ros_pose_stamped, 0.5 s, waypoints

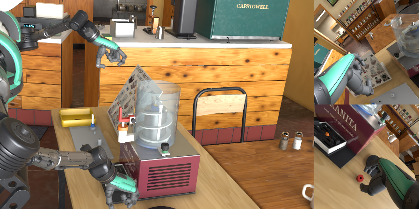R 390 -252 58, -1 1 -100, 98 19 0, 40, tips 16 20 124, 24 74 125, 7 75 125, -10 41 66, -21 39 59. L 453 222 360, 13 -1 -99, -99 0 -13, 30, tips 16 -16 107, 16 -78 107, 6 -43 75, -10 -40 66, -21 -39 60. Base. Camera 117 -1238 790, 32 88 -36, 95 -32 8
right_pose: {position: {x: 0.3905, y: -0.2518, z: 0.0578}, orientation: {x: -0.635, y: -0.772, z: -0.003, w: 0.007}}
right_gripper: {position: 0.0396}
right_thumb: {thumb_x: 0.0155, thumb_y: 0.0199, thumb_z: 0.1240}
right_index: {index_x: 0.0238, index_y: 0.0743, index_z: 0.1255}
right_middle: {middle_x: 0.0067, middle_y: 0.0746, middle_z: 0.1250}
right_ring: {ring_x: -0.0100, ring_y: 0.0406, ring_z: 0.0662}
right_little: {little_x: -0.0211, little_y: 0.0390, little_z: 0.0594}
left_pose: {position: {x: 0.4532, y: 0.2220, z: 0.3598}, orientation: {x: -0.706, y: 0.706, z: -0.048, w: 0.043}}
left_gripper: {position: 0.0299}
left_thumb: {thumb_x: 0.0158, thumb_y: -0.0160, thumb_z: 0.1069}
left_index: {index_x: 0.0159, index_y: -0.0782, index_z: 0.1072}
left_middle: {middle_x: 0.0065, middle_y: -0.0435, middle_z: 0.0745}
left_ring: {ring_x: -0.0098, ring_y: -0.0400, ring_z: 0.0662}
left_little: {little_x: -0.0211, little_y: -0.0392, little_z: 0.0597}
base: {forward: 0.0000, left: 0.0000, turn_left: 0.000}

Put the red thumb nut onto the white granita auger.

right_pose: {position: {x: 0.3909, y: -0.2519, z: 0.0530}, orientation: {x: -0.636, y: -0.772, z: -0.004, w: 0.006}}
right_gripper: {position: 0.0400}
right_thumb: {thumb_x: 0.0156, thumb_y: 0.0198, thumb_z: 0.1240}
right_index: {index_x: 0.0240, index_y: 0.0747, index_z: 0.1256}
right_ring: {ring_x: -0.0101, ring_y: 0.0407, ring_z: 0.0658}
right_little: {little_x: -0.0215, little_y: 0.0387, little_z: 0.0590}
left_pose: {position: {x: 0.4532, y: 0.2221, z: 0.3597}, orientation: {x: -0.706, y: 0.706, z: -0.048, w: 0.043}}
left_gripper: {position: 0.0304}
left_thumb: {thumb_x: 0.0157, thumb_y: -0.0157, thumb_z: 0.1067}
left_index: {index_x: 0.0158, index_y: -0.0780, index_z: 0.1072}
left_middle: {middle_x: 0.0065, middle_y: -0.0435, middle_z: 0.0739}
left_little: {little_x: -0.0209, little_y: -0.0391, little_z: 0.0595}
base: {forward: 0.0000, left: 0.0001, turn_left: 0.000}
